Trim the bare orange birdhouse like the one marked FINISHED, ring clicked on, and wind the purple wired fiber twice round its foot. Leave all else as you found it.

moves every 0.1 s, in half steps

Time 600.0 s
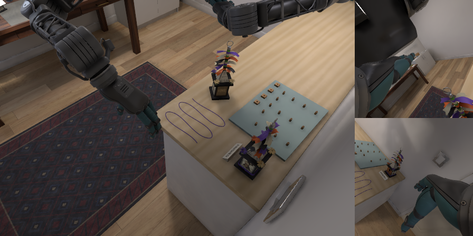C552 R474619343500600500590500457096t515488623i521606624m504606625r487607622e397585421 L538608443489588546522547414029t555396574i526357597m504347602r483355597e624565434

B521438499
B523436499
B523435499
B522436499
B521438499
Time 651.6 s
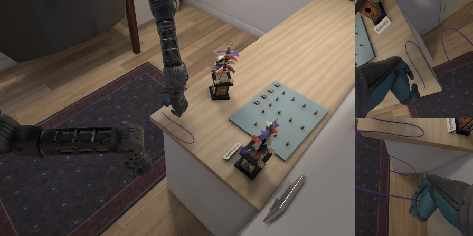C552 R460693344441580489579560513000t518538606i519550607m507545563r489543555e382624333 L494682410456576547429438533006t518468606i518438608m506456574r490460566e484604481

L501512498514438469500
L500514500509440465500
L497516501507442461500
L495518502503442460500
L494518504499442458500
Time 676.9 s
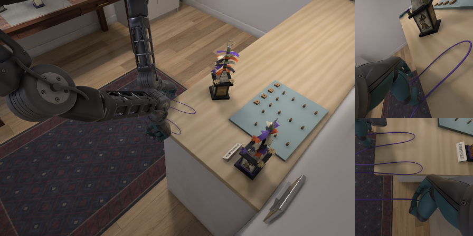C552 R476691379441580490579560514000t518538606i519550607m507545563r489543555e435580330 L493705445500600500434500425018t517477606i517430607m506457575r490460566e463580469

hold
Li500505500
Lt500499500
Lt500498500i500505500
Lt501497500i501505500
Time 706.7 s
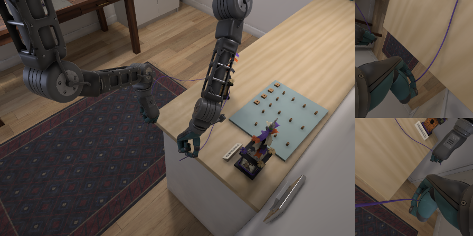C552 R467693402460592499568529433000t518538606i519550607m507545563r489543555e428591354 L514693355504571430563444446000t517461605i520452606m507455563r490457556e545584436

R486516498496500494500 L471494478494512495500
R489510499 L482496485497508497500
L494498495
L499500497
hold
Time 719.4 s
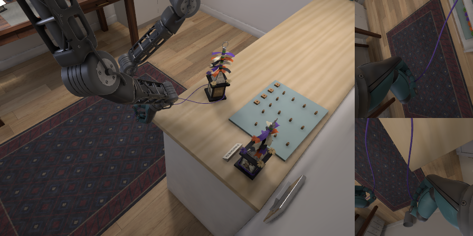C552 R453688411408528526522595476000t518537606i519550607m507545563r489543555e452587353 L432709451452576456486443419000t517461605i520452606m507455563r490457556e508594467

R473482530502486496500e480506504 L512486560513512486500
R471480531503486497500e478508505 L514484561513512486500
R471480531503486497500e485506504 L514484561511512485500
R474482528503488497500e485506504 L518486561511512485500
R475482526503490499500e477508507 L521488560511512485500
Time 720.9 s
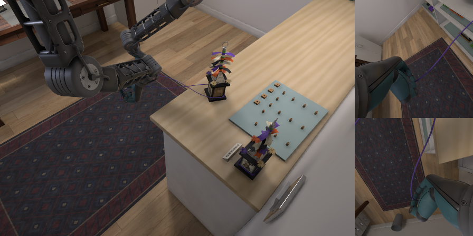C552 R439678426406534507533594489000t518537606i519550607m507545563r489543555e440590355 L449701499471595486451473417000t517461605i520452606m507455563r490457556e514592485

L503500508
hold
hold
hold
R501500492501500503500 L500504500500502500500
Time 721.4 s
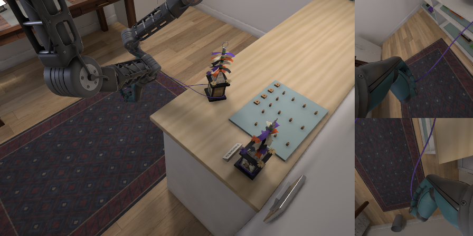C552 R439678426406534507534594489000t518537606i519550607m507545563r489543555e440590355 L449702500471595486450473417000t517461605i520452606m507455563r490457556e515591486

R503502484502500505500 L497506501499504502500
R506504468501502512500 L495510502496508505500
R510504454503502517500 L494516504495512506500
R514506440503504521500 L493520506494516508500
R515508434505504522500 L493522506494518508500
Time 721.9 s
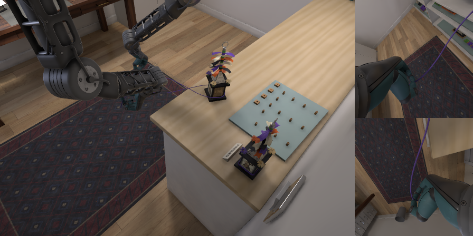C552 R441678415403521510520598491000t518537606i519550607m507545563r489543555e441589352 L448705501465592486444467424000t517461605i520452606m507455563r490457556e512592485

R519508434505504522500 L494522508494516508500e480496506
R524506434504506520500 L494520508496514509500e482496511
R527506435502506514500 L498518510497514507500
R526506437501506512500 L498518505497512507500
R526506444502506510500 L498514505499508506500
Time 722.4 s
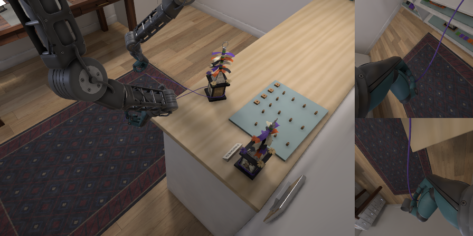C552 R447679398401506516505600494000t518537606i519550607m507545563r489543555e445588350 L446710503456589487437460433000t517461605i520452606m507455563r490457556e508591485

R523506453501506507500 L499512506500506504500
R518504466500504504500 L500508504501504503500
R509502480 L498504504
R504500491
hold
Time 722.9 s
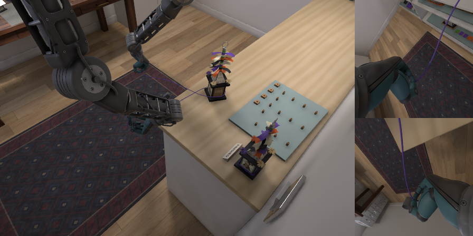C552 R451680392402503518502600494000t518537606i519550607m507545563r489543555e447587349 L446712504455588489437459434000t517461605i520452606m507455563r490457556e506591485

R500500500
hold
R500502500500502500500 L502500501
R505502494499504497500 L505502504502500501500
R511502485497506497500 L507502510
R523504469494510493500e505490478 L513504519503500499500
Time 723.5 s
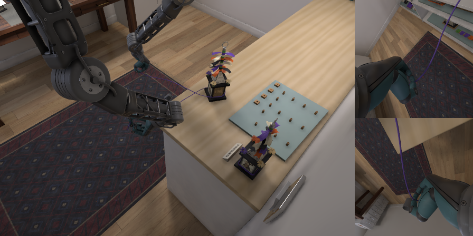C552 R453681390402505522503600492000t518537606i519550607m507545563r489543555e447587348 L447712505454588490437460434000t517461605i520452606m507455563r490457556e507591485

R532508458492514490500 L522504530505500498500
R544510447488518488500 L529506537508500497500
R549510441487522485500 L533506544509498495500
R552510443485522484500 L537506550509498495500
R552508444484520486500 L544506553509498495500
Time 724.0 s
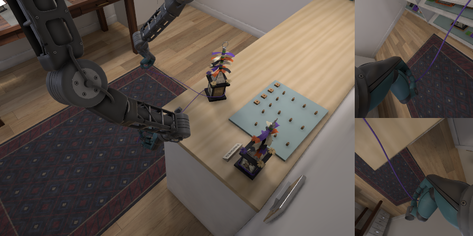C552 R465684376409520537513597479000t518538606i519550607m507545563r489543555e448583341 L456714517458590496436467431000t517461605i520452606m507455563r490457556e508590488

R552508453484518486500 L549506555509498495500
R549508456484518486500 L552504554509498495500
R543506463485514489500 L556502552507496494500
R539504467485512489500e515490487 L558502551508494493500
R536502475484510491500 L561502550508494493500
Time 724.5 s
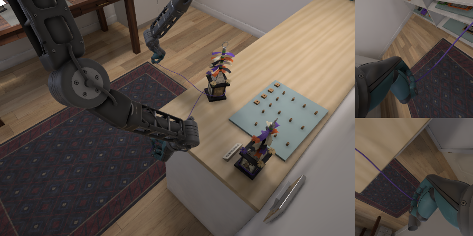C552 R478686366418535545519591464000t518538606i519550607m507545563r489543555e451581338 L471715531463593501437476426000t517461605i520452606m507455563r490457556e513589493

R530500477486508492500 L563500546508494493500
R528500482486506492500 L566500543508492493500
R525500483485504493500 L566500543506490492500
R523500484487504494500 L569500538506490492500
R521500488489504495500 L569498536506490492500
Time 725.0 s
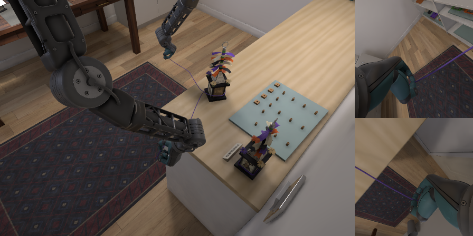C552 R485687361423546544523585452000t518538606i519550607m507545563r489543555e453579336 L489715543470595504442485420000t517461605i520452606m507455563r490457556e521587497

R518500489490502493500 L573498533505492494500
R515500491492502494500 L572498530505492494500
R510500493491502496500 L573498527505494494500
R510500493493500497500 L575498523503496493500
R506500496495498496500 L577498524503498493500
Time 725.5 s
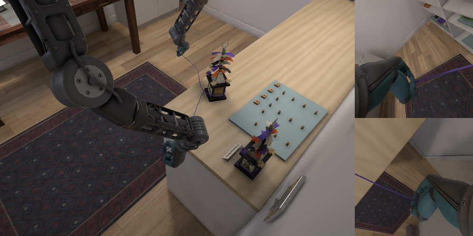C552 R489687359425552541526580445000t518538606i519550607m507545563r489543555e454578336 L509714550475597506446491416000t517461605i520452606m507455563r490457556e529585500

R503502499495498496500 L573496522502498495500
R498502499495498496500 L568496515502500495500
R497502501 L560496512501502494500
R496502500499498497500 L541498507
L524498506
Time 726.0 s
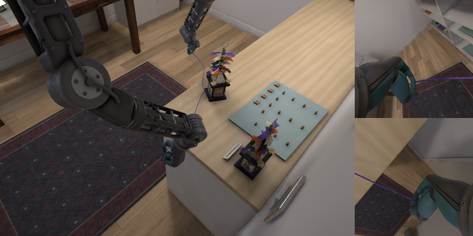C552 R488687359426556538530577444000t518538606i519550607m507545563r489543555e452578335 L524713554480598507445495416000t517461605i520452606m507455563r490457556e535583501

R498500499501500498500 L512500503
hold
hold
L498500499
L500498500
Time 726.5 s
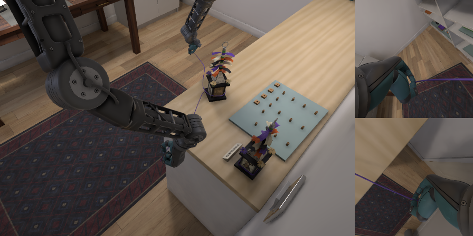C552 R488687359427556539530577444000t518538606i519550607m507545563r489543555e452578335 L525713554480598507445495416000t517461605i520452606m507455563r490457556e536583501

L506498501499502497500
R500500500502498501500 L518498504
R498500499504494500500 L532496506497502497500
R498502499504492500500 L551494508498502495500
R496502498504492500500 L564492509496502494500
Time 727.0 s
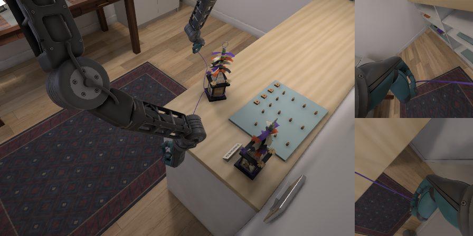C552 R488688359425555537532579447000t518538606i519550607m507545563r489543555e452578335 L534712555483598506444495418000t517461605i520452606m507455563r490457556e538582502

R498502499505492498500 L571492508495504491500
R496500498505490498500 L574490507495506491500
R496500498505492498500 L573490503497506492500
R496502498506494496500 L575488499497506492500t502492496
R496504498506494496500 L574488496498508490500
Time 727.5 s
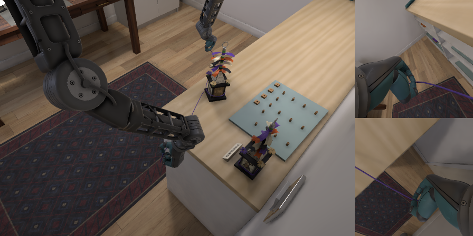C552 R487688358424555534538581454000t518538606i519550607m507545563r489543555e451578334 L554709556491600503439497421000t517461605i520452606m507455563r490457556e544579503

R494506499507494494500 L571486493498510490500
R494508499507496494500 L571486488499512488500
R491512500507498494500 L571484484501514489500
R490516502505498494500 L568484480503516488500
R487518505503498493500 L570484477502518490500
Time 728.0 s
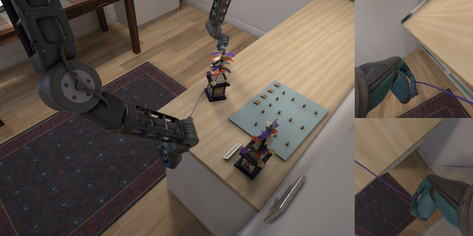C552 R485691359426557535543581460000t518538606i519550607m507545563r489543555e448579333 L573705552501600505429504429000t517461605i520452606m507455563r490457556e550576502

R486518507501500492500 L567484473501520492500
R481522509499502493500 L568482472503522493500
R477522512495502496500e488504501 L565486468502522495500
R475522513493504497500e488504501 L559488467502522496500
R477520512494504495500e488506503 L548488471503520499500
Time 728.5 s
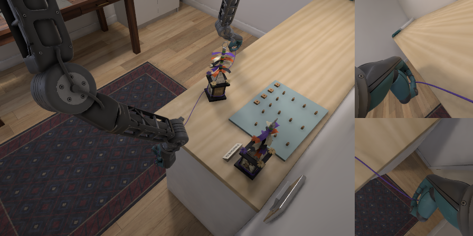C552 R479697361429562534547577456000t518538606i519550607m507545563r489543555e444580334 L590702544507600506417509445000t517461605i520452606m507455563r490457556e557573501

R480516511 L534492478500516500500
R488508508496502498500 L521496488500510500500
R494504504 L510498493
hold
hold
hold
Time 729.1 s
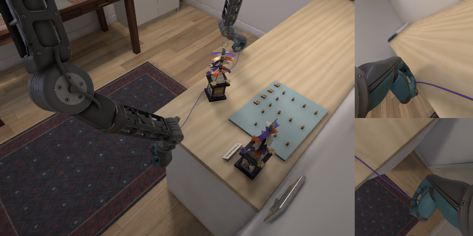C552 R477699363431564534547576454000t518538606i519550607m507545563r489543555e443581335 L594701542507600506414509450000t517461605i520452606m507455563r490457556e559572500

R506496496501496498500 L500500500
R515490491501490498500 L502500501497498501500
R527480484502482496500 L503498499495496502500
R539472478502474495500 L503498499493494501500
R550466472502466495500 L503498497492492503500
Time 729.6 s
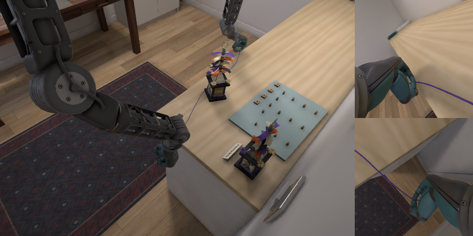C552 R484694359428565523556574464000t518538606i519550607m507545563r489543555e445579332 L595700541506600502415506447000t517461605i520452606m507455563r490457556e560571500

R556464473505460494500 L503498497492490503500
R563462478505456494500 L505496498490488502500
R563462478505452494500 L503498499490490502500
R565466483507448494500e545476494 L501498498490490502500
R565468488507444494500 L501498498492490503500
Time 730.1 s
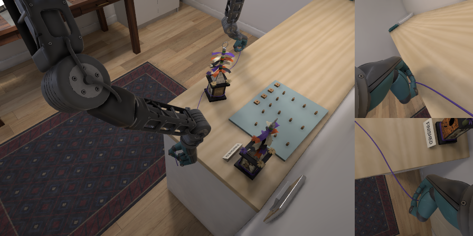C552 R500685352428569495569572496000t518538606i519550607m507545563r489543555e454573330 L595700540504600494421500439000t517461605i520452606m507455563r490457556e561569502

R565472492506442496500 L503498499493488501500
R561476497506442496500 L503500499493488501500
R558478502505442498500 L500500500494490499500
R555482505505442498500 L500498500494490499500
R550486510505446498500 L499500502496492500500
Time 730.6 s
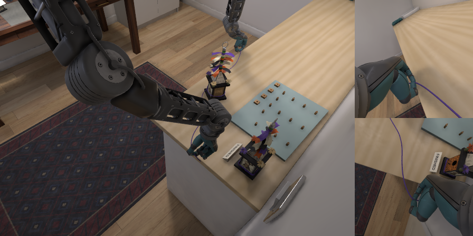C552 R517679351442572463563569536000t518538606i519550607m507545563r489543555e465570333 L596699540505599489427496431000t517461605i520452606m507455563r490457556e562568502

R542490508504454500500 L499500502496492498500
R528492506503466499500e526490510 L498500499498494499500
R516496503501480498500
R508498501500490500500
hold
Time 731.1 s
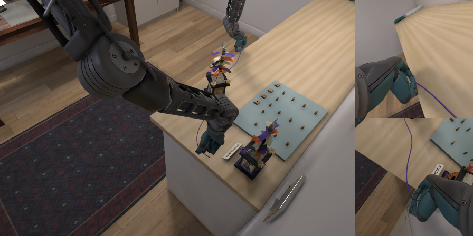C552 R523678352452573452553568550000t518538606i519550607m507545563r489543555e471568336 L595699540506599488430495429000t517461605i520452606m507455563r490457556e562567503

hold
L500500500
hold
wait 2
R503500503497496501500 L497500501498498499500
R506498507494488499500 L495502502497498501500
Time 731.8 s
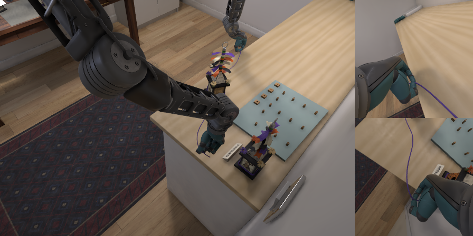C552 R523678352453572450552569550000t518538606i519550607m507545563r489543555e471568336 L595700540506599487430495429000t517461605i520452606m507455563r490457556e562567503

R512496517487476500500 L493502506497496501500
R516496523482464501500 L489502506497496501500
R523494532477456498500e516512538 L486504507495494502500
R524494533473450497500e502524543 L483504508495494502500
R523494537471448496500e492532542 L481506509495492502500
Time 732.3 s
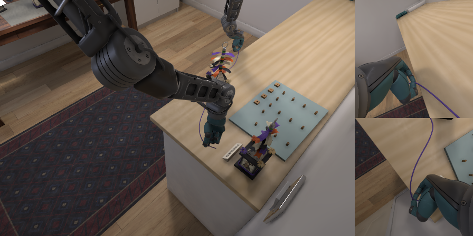C552 R529676358478560423534579552000t518538606i519550607m507545563r489543555e475570344 L591700542505599484433491426000t517461605i520452607m507455563r490457556e561568504

R524494535471448491500e485532537 L482506510495492502500
R523494537473448488500e477532531 L483506508493494501500
R521494536474448486500e470532528 L483504508494494499500
R518494532476452485500e467530520 L481504507496494500500
R516494527481460485500e469524515 L485504504496494500500
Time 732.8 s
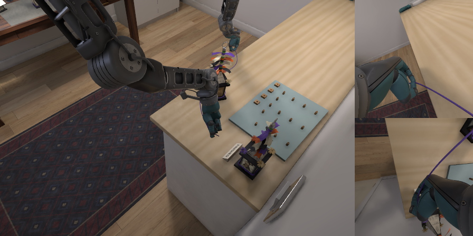C552 R537673367522540411521587545000t518539606i520548607m507545563r489543555e469579352 L587702543506598479438487422000t517461605i520452607m507455563r490457556e558569505

R511496518488472488500i502492495e476518509 L490504502497496501500
R507498514493482492500e484510506 L494502504497498501500
R505500504495490496500
hold
hold
hold
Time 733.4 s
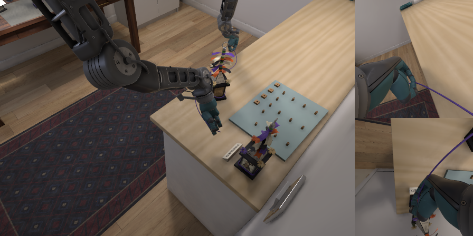C552 R539673369535534413521588543000t518539606i520548607m507545563r489543555e465581354 L586702544506597478439486422000t517461605i520452607m507455563r490457556e557570505

hold
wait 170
R498500499502506501500
R498500499504514502500e492510514
R496502500509526504500e485516528
R492504499513538506500e484520539
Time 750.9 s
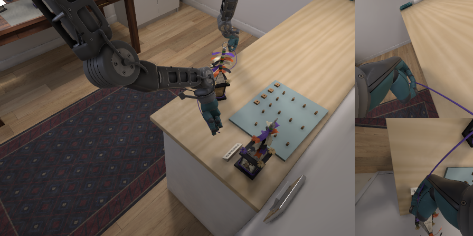C552 R538673369525538411524587543000t518539606i520548607m507545563r489543555e464583357 L586702544506597478439486422000t517461605i520452607m507455563r490457556e557570505

R489506495515548505500e492514542
R486508496518554504500e504506535
R486506496520558500500
R486506496519558498500
R484508497519558498500e512494497
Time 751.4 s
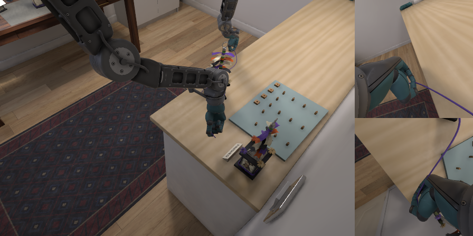C552 R533675368480553417543580541000t518539606i520548607m507545563r489543555e464585364 L586702544506597478439486422000t517461605i520452607m507455563r490457556e557570505

R484508497520556496500e513490482
R485506493518556490500e503492473
R483510494517558488500e498494466
R479510497517558488500e488498464
R479508497516556485500e474506471
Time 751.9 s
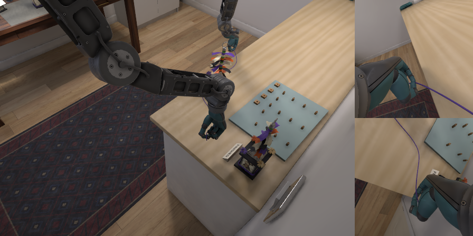C552 R527678368448567447567570523000t518539606i520548607m507545563r489543555e464583357 L586702544506597478439486422000t517461605i520452607m507455563r490457556e557570506

R477512498512556483500e461512480
R477514498510558483500
R477512498508558482500
R474510499506556481500
R476512500504550482500
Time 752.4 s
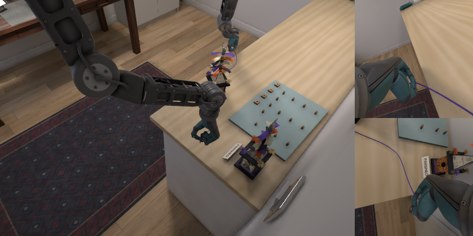C552 R520682369442580484581557489000t518539606i520548607m507545563r489543555e452587353 L586702544506597478439486422000t517461605i520452607m507455563r490457556e557570505

R480510500501544483500
R487506500501532489500
R491504500501518494500
R497502501500508496500
hold
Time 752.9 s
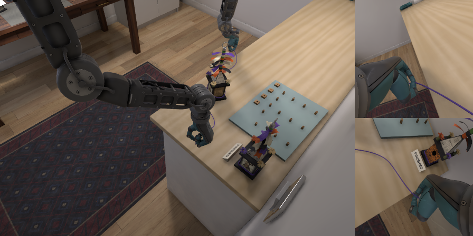C552 R517684370448585499581549469000t518539606i520548607m507545563r489543555e444589354 L586702544506597478439486422000t517461605i520452607m507455563r490457556e557570505

hold
hold
hold
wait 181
R497504501501506498500
R493510501500512496500
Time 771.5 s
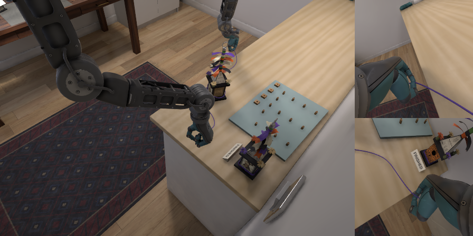C552 R517684370448586500581549467000t518539606i520548607m507545563r489543555e444589354 L586702544506597478439486422000t517461605i520452607m507455563r490457556e557570505

R484518501500520491500
R477524503499528484500
R473530505498536479500
R471536506497540477500
R470538508494538475500
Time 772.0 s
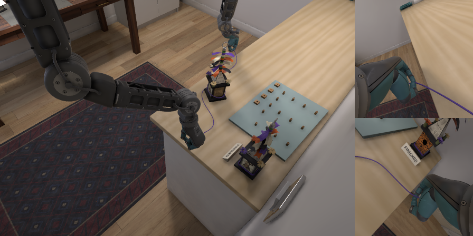C552 R512691371463592512575537445000t518539606i520548607m507545563r489543555e434592357 L586702544506597478439486422000t517461605i520452607m507455563r490457556e557570505

R469538510491536476500e463508527
R469538510488536477500e473508531
R472538509488536479500
R473538512486534478500 L500500500
R475538513483532479500
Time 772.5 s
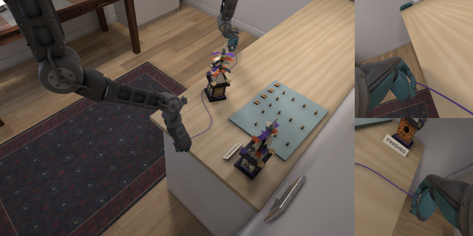C552 R505701374486599510558516420000t518539606i520548607m507545563r489543555e427594367 L586702544506597478439486422000t517461605i520452607m507455563r490457556e557570505

R475536511484528482500
R480530511487524485500
R486522507489518491500
R493512506492512494500
R497506501
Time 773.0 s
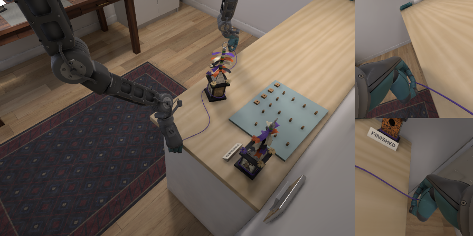C552 R501708376499600500542500409000t518539606i520548607m507545563r489543555e431594376 L586702544506597478439486422000t517461605i520452607m507455563r490457556e557570505

R498502499
hold
hold
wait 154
Rt501504497i501498497m500500502r501499503
Rt500496500i499508500m499499507r501499505
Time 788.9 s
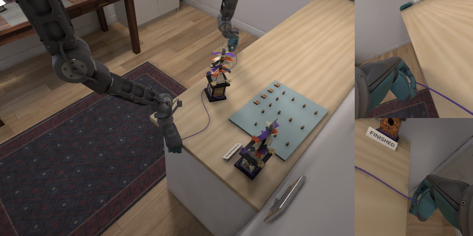C552 R500709376499600500542500409000t518539606i520549607m507545563r489543556e431594377 L586702544506597478439486422000t517461605i520452607m507455563r490457556e557570505

Rt500491501i498515501m499500507r501496507
Rt500490501i498515501m500498508r500498507
Rt500493501i498510501r500499506
Rt500497500m500499504
Rm500501502
